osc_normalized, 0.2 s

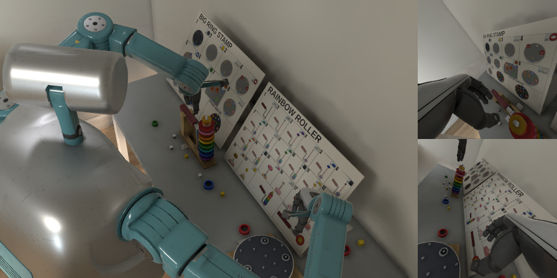R 430 -346 955, -9 16 -98, 86 51 0, 53, tips 15 8 124, 23 76 125, 6 75 125. L 521 102 1015, 7 -6 -100, -49 -87 2, 32, tips 15 -23 124, 24 -71 125, 6 -70 125. Base. Camera -254 -628 1975, 53 45 -72, 66 -75 1

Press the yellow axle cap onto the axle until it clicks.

[-0.065, -0.217, -0.081, -0.040, -0.033, -0.017, 0.30, 0.000, 0.037, 0.001, 0.000, -0.023, 0.000, 0.000, -0.019, 0.000, 0.001, 0.163, -0.103, -0.052, -0.054, -0.174, 0.33, 0.000, 0.000, 0.000, 0.000, 0.000, 0.000, 0.000, 0.000, 0.000, 0.000, 0.000, 0.000]
